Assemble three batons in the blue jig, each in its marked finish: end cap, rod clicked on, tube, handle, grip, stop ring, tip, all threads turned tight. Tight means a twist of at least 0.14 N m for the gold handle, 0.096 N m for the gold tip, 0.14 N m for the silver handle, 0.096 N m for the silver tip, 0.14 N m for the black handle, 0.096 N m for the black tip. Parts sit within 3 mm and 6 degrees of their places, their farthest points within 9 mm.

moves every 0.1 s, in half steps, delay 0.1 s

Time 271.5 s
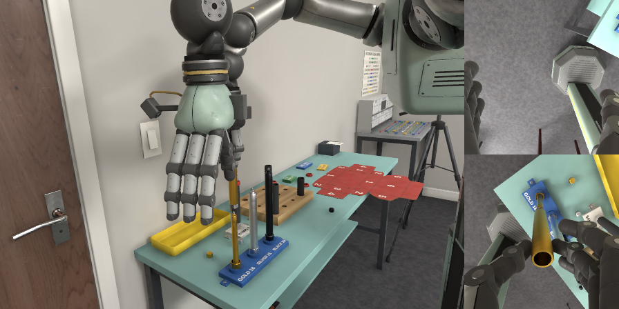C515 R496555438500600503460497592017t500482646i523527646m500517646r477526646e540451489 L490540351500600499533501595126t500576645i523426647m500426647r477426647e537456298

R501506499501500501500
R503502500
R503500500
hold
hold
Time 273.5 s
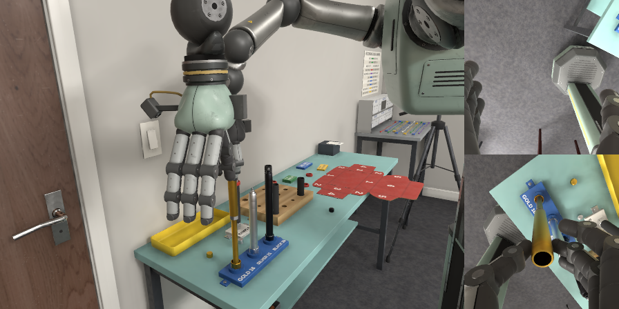C515 R496563437499600503460497592017t500482646i523527646m500517646r477526646e539456488 L490540351500600499533501595126t500576645i523426647m500426647r477426647e537456298

R503516503
R501530501
R504542501
R506560503
R503572503
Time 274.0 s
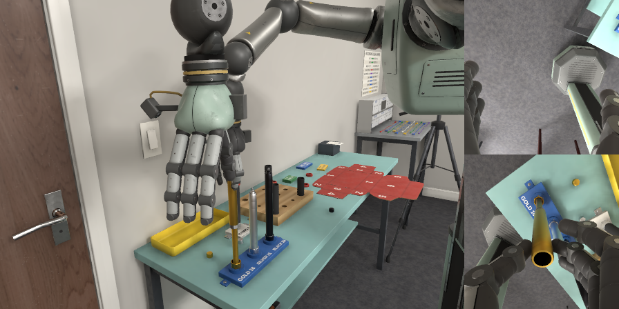C515 R496575437499600503460497592017t500482646i523527646m500517646r477526646e537462486 L490540351500600499533501595126t500576645i523426647m500426647r477426647e537456298

R503576503
R503574503e493570493
R504564501e496564493
R504550501e496548490
R504532501
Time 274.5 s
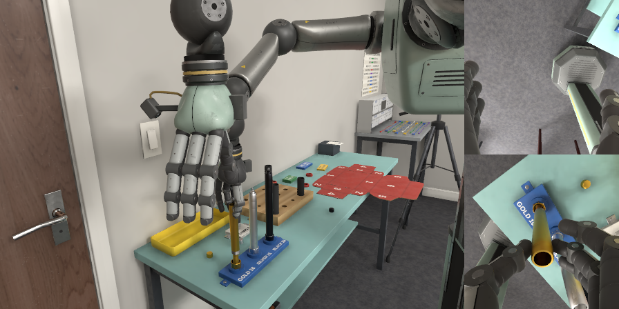C515 R496592437499600503460497592017t500482646i523527646m500517646r477526646e536478484 L490540351500600499533501595126t500576645i523426647m500426647r477426647e537457298

R504520501
hold
R503500503
hold
hold
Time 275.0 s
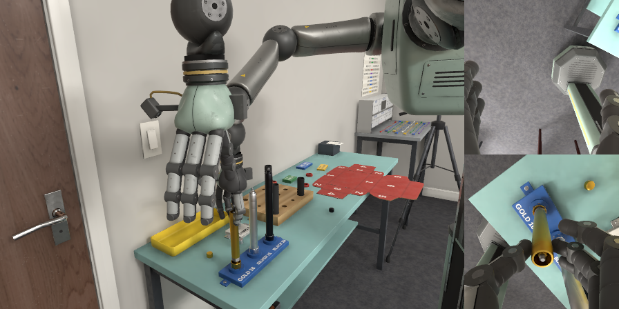C515 R496595437499600503460497592017t500482646i523527646m500517646r477526646e536480484 L490540351500600499533501595126t500576645i523426647m500426647r477426647e537457298

hold
R503498500
R503498497
hold
R504496499
hold
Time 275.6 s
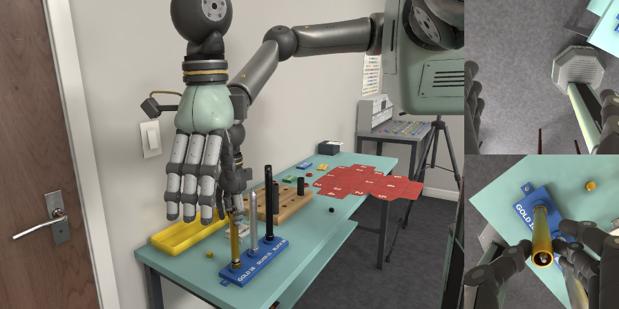C515 R496595437499600503460497592017t500482646i523527646m500517646r477526646e536480483 L490540351500600499533501595126t500576645i523426647m500426647r477426647e537457298

hold
hold
hold
hold
hold
R503498503
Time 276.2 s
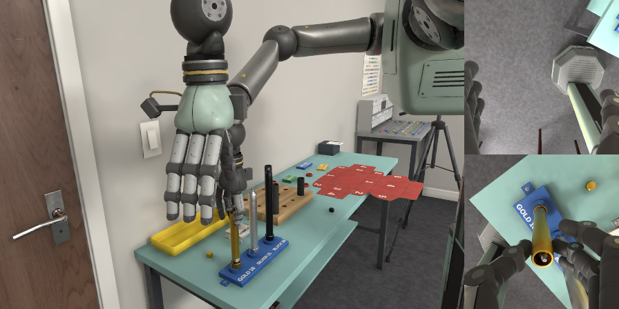C515 R496595437499600503460497592017t500482646i523527646m500517646r477526646e536480483 L490540351500600499533501595126t500576645i523426647m500426647r477426647e537457298

R503500503
R503504503
R501506501
R503508500
R504508501
R504508501
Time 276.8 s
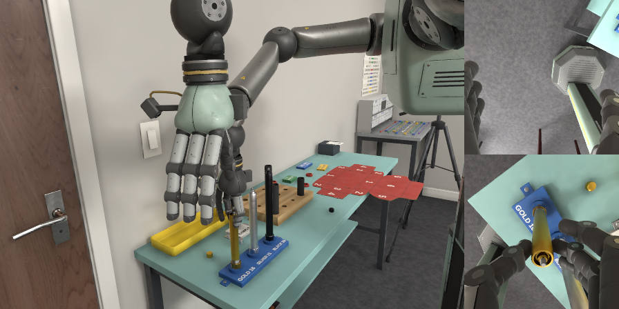C515 R496597437499600503460497592017t500482646i523527646m500517646r477526646e536482483 L490540351500600499533501595126t500576645i523426647m500426647r477426647e537457298

R503506500e500520497
Re500516497
hold
R503498500
hold
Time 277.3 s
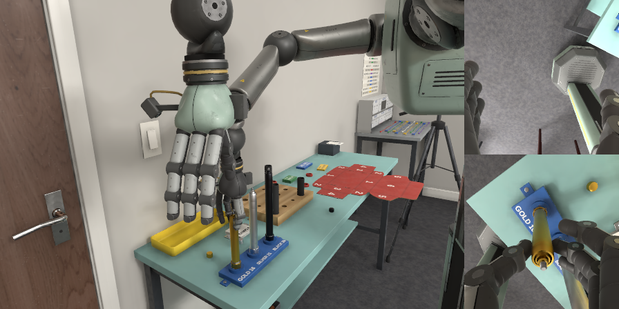C515 R496598437499600503460497592017t500482646i523527646m500517646r477526646e536484483 L490540351500600499533501595126t500576645i523426647m500426647r477426647e537456298

R504498501
hold
R503498503
hold
R503498503500510500500
R503498500500528500500
R501498501500556500500
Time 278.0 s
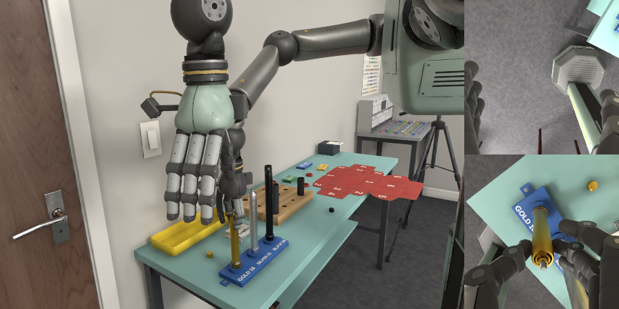C515 R496598437499600503465497594017t500482646i523527646m500517647r477526646e536484484 L490540351500600499533501595126t500576645i523426647m500426647r477426647e537456298

R503498503501584501500
R500498503501602501500
R501498501501610501500
R503500503501612501500
R501500504500610500500
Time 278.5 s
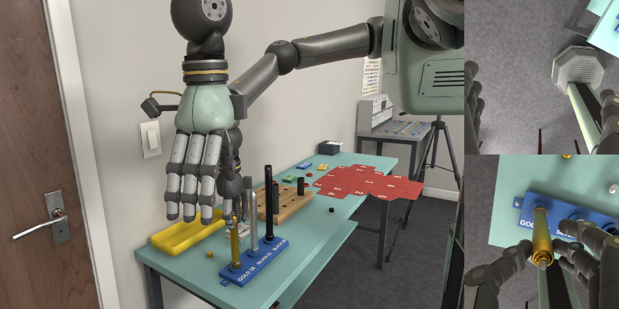C515 R495598437502600503558496581017t500482646i523527646m500517646r477526646e537493485 L490540351500600499533501595126t500576645i523426647m500426647r477426647e537456298

R501498504500610500500
R504498504501610501500
R504500504501610501500e503520503
R503500503501608501500e503510503
R503498503501610501500e501504504
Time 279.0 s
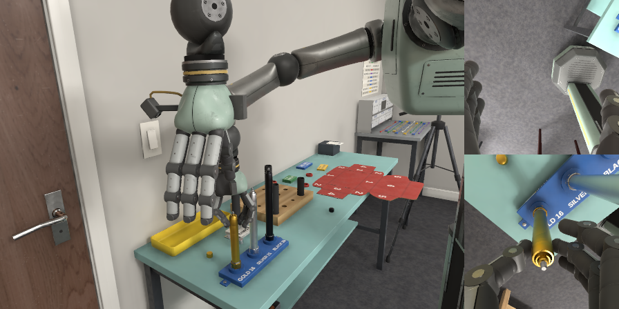C515 R495598438504600500600496492017t500482646i523527646m500517647r477526646e539499488 L490540351500600499533501595126t500576645i523426647m500426647r477426647e537457298

R504498504500612500500e501506507
R504498504500610500500e503504511
R504500504501610501500e504508510
R506500503501612501500e503508508
R507498501500612500500e501504507
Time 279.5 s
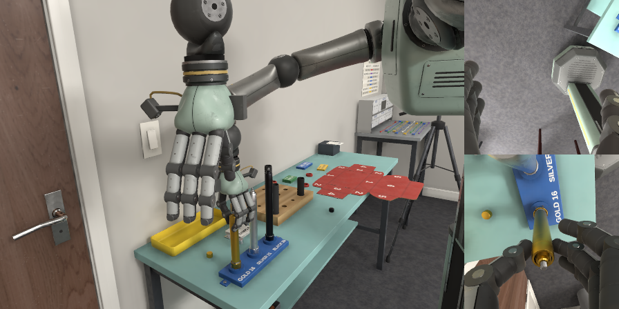C515 R496598438502600497542497410017t500483646i523527646m500518647r477526646e540500492 L490540351500600499533501595126t500576645i523426647m500426647r477426647e537456298

R507500501500612500500e503508506
R504500501501610501500e503506503
R506498500501610501500e501508501
R506498500501612501500e500504497
R506500500500612500500e497496494
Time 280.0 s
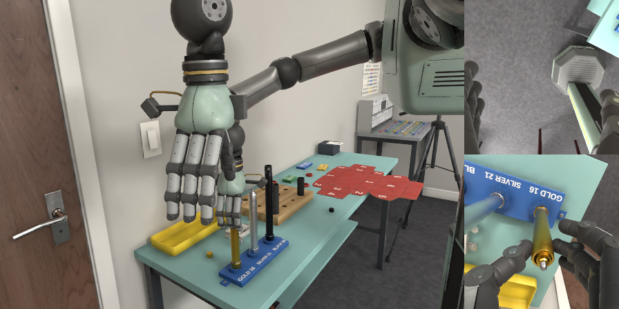C515 R496598438499600497451497413017t500483646i523527646m500518647r477526646e540502494 L490540351500600499533501595126t500576645i523426647m500426647r477426647e537457298

R504500499500610500500e497494492
R504498499501610501500e497498489
R503500500501610501500e499504487
R503500500500598500500e499500487
R503498500500574500500
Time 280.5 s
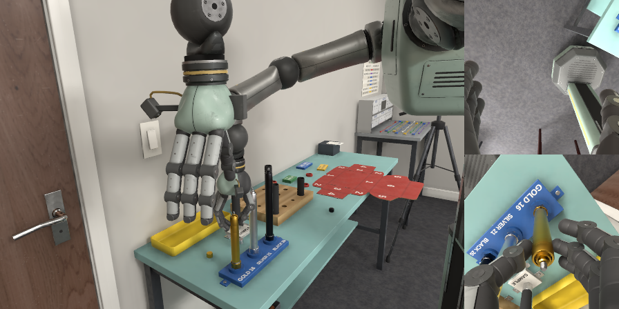C515 R496598437497600500400497497017t500483646i523527646m500518646r477526646e540501493 L490540351500600499533501595126t500576645i523426647m500426647r477426647e537457298

R503500500500548500500
R503500500500522500500
hold
hold
Rt500498499m500480492
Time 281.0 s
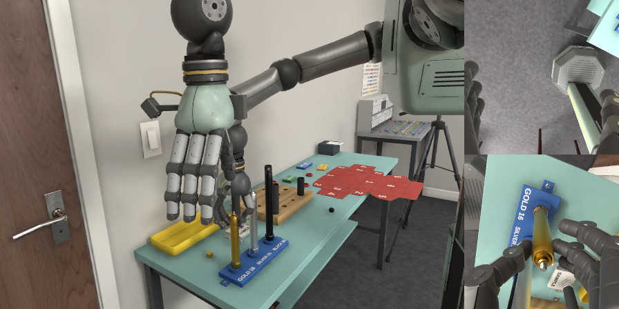C515 R496598437497600501404497527017t500483646i523527646m500518647r477526646e540502492 L490540351500600499533501595126t500576645i523426647m500426647r477426647e537456298

R504500501500500500500t500499500m500492498
Rt500501500m500501500
Rt500503500i500501500r500501500
Ri500502500m500503500r500502500
R501500501500496500500t500500499m500501500
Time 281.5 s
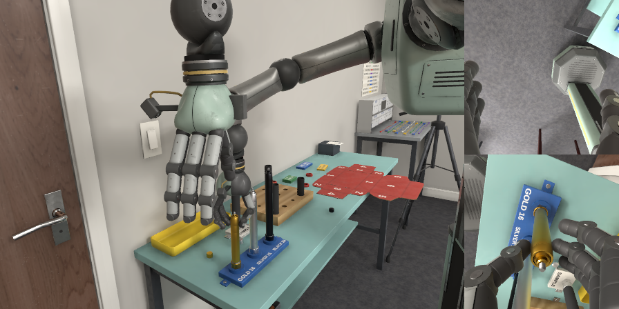C515 R496598437497600501404497527021t500480646i523527646m500519647r477527646e540502492 L490540351500600499533501595126t500576645i523426647m500426647r477426647e537457298

R501498501500478500500t500498499i500503500m500502500r500503500
R504498501499456501500t500492499i500507500m500508500r500507500
R503498503499428501500t500488499i500508500m500510500r500508500
R501498504500404500500t500491499i500505500m500507500r500505500e490472493
R500496503500394497500m500503500
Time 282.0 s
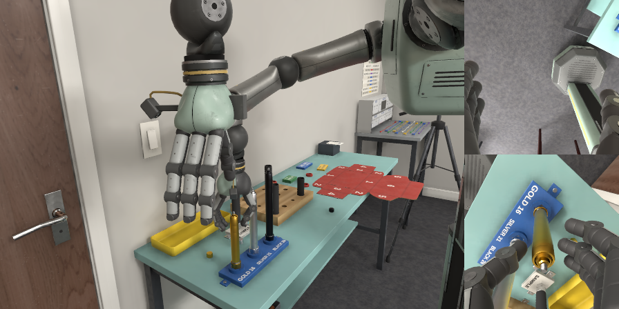C515 R496599437497600499403497475039t500471645i523535646m500528647r477534646e539499493 L490540351500600499533501595126t500576645i523426647m500426647r477426647e537456298

R499496501500394497500i500499500r500499500
R500498500500392497500i500498500r500498500e491468480
R503498500500390497500
R503498500500392500500i500497500r500497500
R504498501500394500500i500497500r500497500e491464475
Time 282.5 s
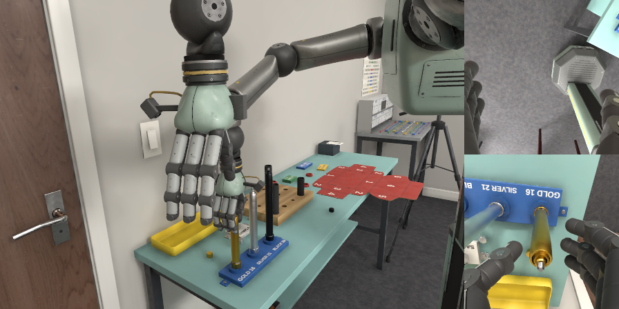C515 R496599437500600499471499404042t500469645i523533646m500529647r477533646e537490489 L490540351500600499533501595126t500576645i523426647m500426647r477426647e537457298

R504498501500392500500i500497500r500497500
R503496503500392500500i500497500r500497500
R504498501500392500500i500497500e496490484
R501498501500394500500e500502492
R503500503500392500500e500506494
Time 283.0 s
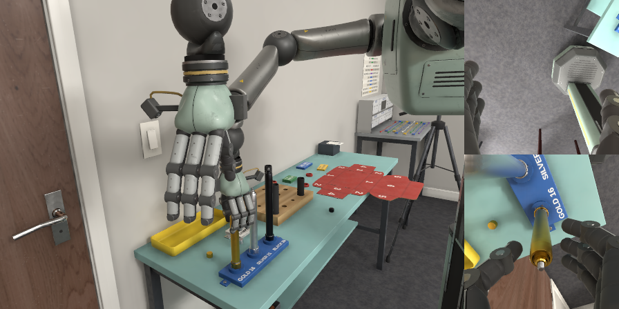C515 R496598437501600500567499426042t500469645i523529646m500529647r477529646e536484485 L490540351500600499533501595126t500576645i523426647m500426647r477426647e537457298

R503498503500392500500e500504494
R504498501500390500500e500502494
R503496500497390500500e500498497
R503498500499390499500e501504496
R503498503500390500500e501508499
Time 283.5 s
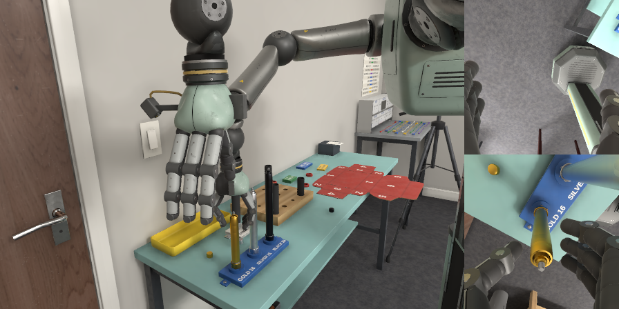C515 R496598437501600500598499518042t500469645i523529646m500529647r477529646e536484485 L490540351500600499533501595126t500576645i523426647m500426647r477426647e537457298

R503500503500390500500e501504496
R503498503499390499500e501500496
R503498500499392499500e501498493
R503498500497392500500e500500497
R501498501499392501500e499506499
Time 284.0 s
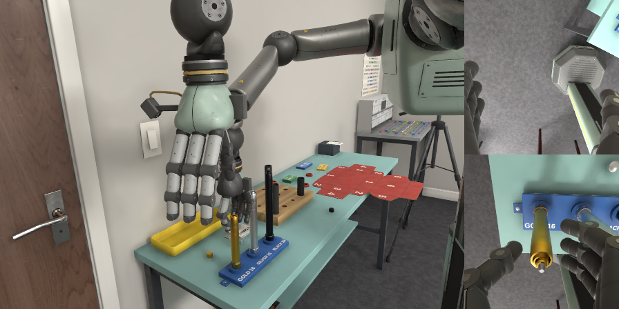C515 R496598437501600500535500594042t500469645i523529646m500529647r477529646e536483485 L490540351500600499533501595126t500576645i523426647m500426647r477426647e537456298

R503498503500396500500e501502496
R503498503500416500500e500502494
R501498501500442500500
R504500501500470500500
R504498501
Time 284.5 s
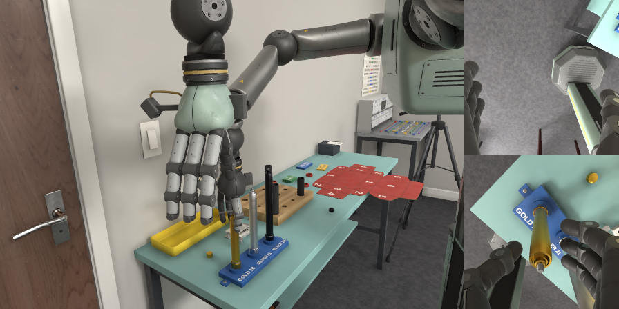C515 R496599438500600500469500595042t500469645i523529646m500529647r477529646e536483485 L490540351500600499533501595126t500576645i523426647m500426647r477426647e537456298

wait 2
R503498500t500501500i500499500m500498500r500499500
R504496499t500505500i500495500m500494500r500495500
Rt500508500i500492500m500491500r500492500
R504498501500504500500t500511500i500490500m500489500r500490500
R504498501500520500500t500511500i500489500m500493500r500489500
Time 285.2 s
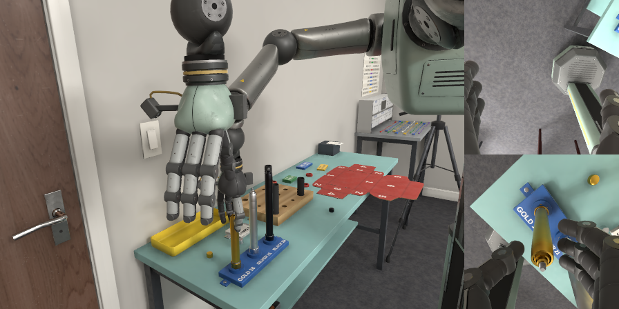C515 R496598437500600500469500595030t500474645i523523646m500522647r477524646e536483485 L490540351500600499533501595126t500576645i523426647m500426647r477426647e537456298

R501498501500542500500t500506500i500496500m500494499r500496500
R501500501500572500500t500502500i500495500m500500499r500495500
R501500501500596500500t500506498i500498499m500495498r500498499
R503498503501606501500t500520492i500491497m500487496r500491497
R503498503501608501500t500531483i500485493m500480493r500485493
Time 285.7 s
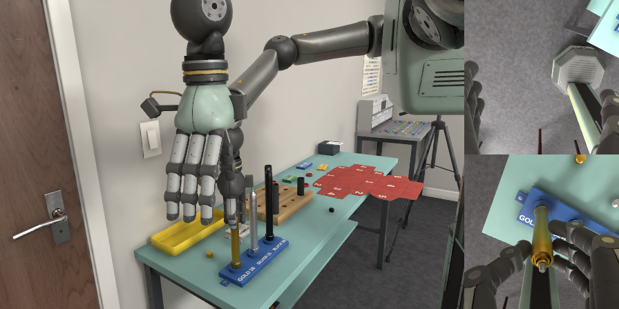C515 R496598437501600500530500596020t500481645i523515646m500519647r477515646e537489488 L490540351500600499533501595126t500576645i523426647m500426647r477426647e537456298

R503498503501610501500t500532481i500484493m500477491r500484493
R503498503501610501500t500528483i500488495m500472488r500488495
R501498501500608503500t500522487i500495499m500467487r500495499
R501498501500608503500t500517491i500500501m500467488r500500501
R501498504501610501500t500514493i500503502m500472491r500503502
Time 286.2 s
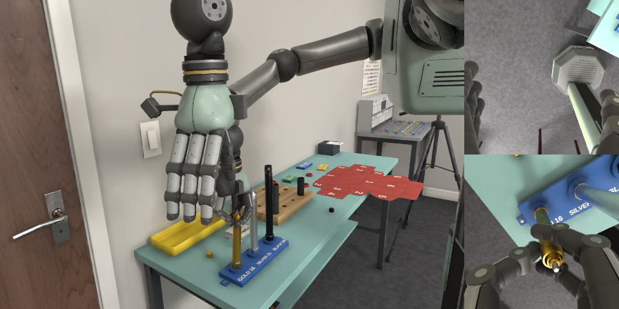C515 R496598438501600500599499514016t500491641i523498640m500525648r477499640e539498490 L490540351500600499533501595126t500576645i523426647m500426647r477426647e537456298

R501500504501610501500t500511495i500504502m500474492r500504502e503514497
R503500503500610503500t500509497i500505503m500476493r500505503e499502499
R503500503500610503500t500506498i500505503m500478494r500505503e500502500
R506500503501608501500t500505498i500505502m500479494r500505502e500500497
R507500501501608501500t500504498i500504502m500482495r500504502e500502497
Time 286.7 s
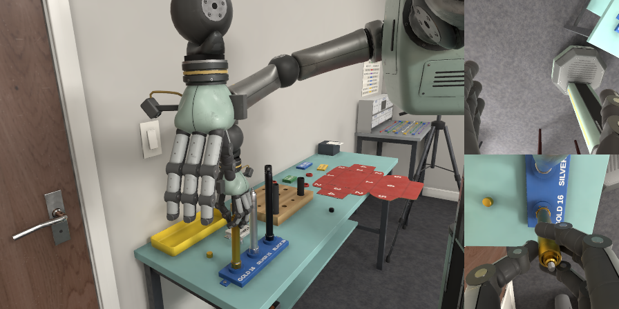C515 R495598438501600500563500422018t500488644i523505643m500523648r477505643e539500491 L490540351500600499533501595126t500576645i523426647m500426647r477426647e537456298

R507500501501608501500t500503499i500504502m500484496r500504502e500502497
R506502503500610500500t500503499i500504501m500485496r500504501e499498496
R504502501500608500500e499500493
R506500500501608501500m500487496e500502494
R506502500501608501500t500507498i500499500m500484495e499502493
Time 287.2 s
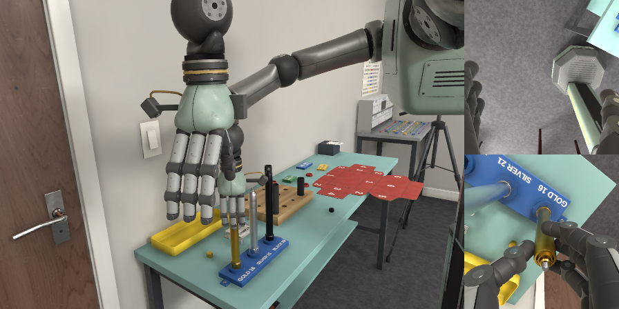C515 R496598438501600500476500403018t500484645i523509645m500520648r477510645e539500491 L490540351500600499533501595126t500576645i523426647m500426647r477426647e537456298

R506502500501610501500t500511496i500497499m500482494r500498499e500502494
R504500501500610500500t500513495r500497499e499500496
R504502501500610500500i500497499m500482493r500496499e499502493
R504502501501610501500i500499500r500498500e500506494
R504502501501604501500t500510496m500484495
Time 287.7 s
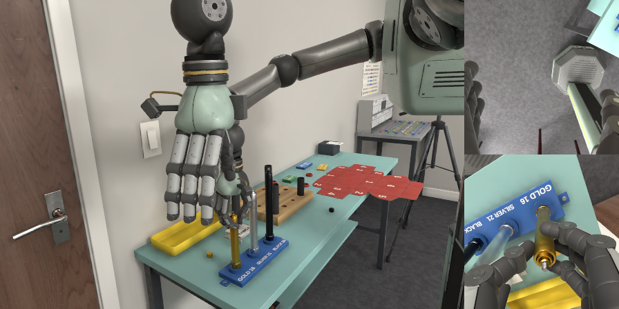C515 R496598438500600500404500471018t500485644i523507644m500520648r477507644e539500491 L490540351500600499533501595126t500576645i523426647m500426647r477426647e537457298

R504502501500582500500t500509497i500501501r500501501
R504502501500556500500t500508497m500485495
R504502501500530500500t500506498i500502501r500502501
R504502501500510500500t500505498m500486495
Rt500505499m500487496r500502501
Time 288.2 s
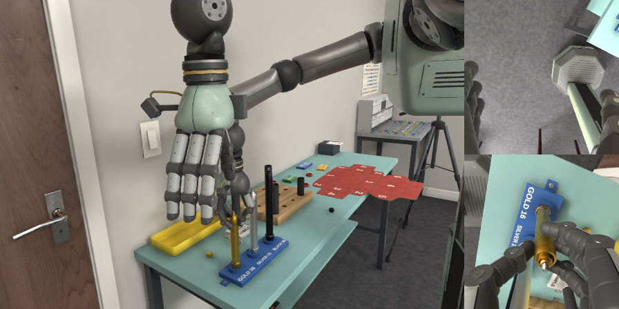C515 R496598437500600500404500527018t500484645i523508645m500520648r477508645e540503492 L490540351500600499533501595126t500576645i523426647m500426647r477426647e537457298

Ri500502500r500502500
Rt500504499i500501500m500489497r500501500
R503502503500500500500t500502499i500499500m500496499r500499500
Rt500500499i500499500m500501500r500499500
Ri500501500r500500499
R504500501500494500500t500499500m500501500r500501500
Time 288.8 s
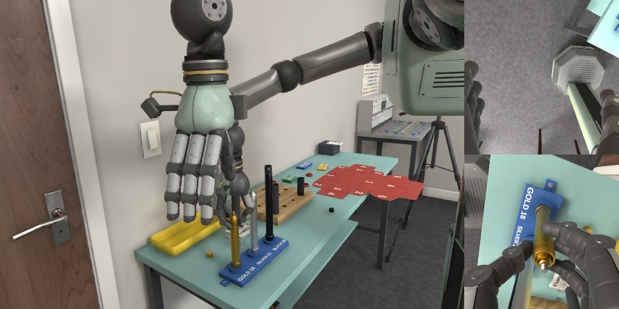C515 R496599438501600500404501527021t500483645i523509645m500521648r477509645e540504492 L490540351500600499533501595126t500576645i523426647m500426647r477426647e537457298

R504498501500476500500t500499500i500502500m500501500r500502500
R503498503500452500500t500497500i500503500m500503499r500504500
R501498501500422500500t500492500i500510501m500505499r500510501e493476490
R501498501500398500500t500490500i500513501m500506499r500513501
R500498500497388500500t500493500i500511501m500503499
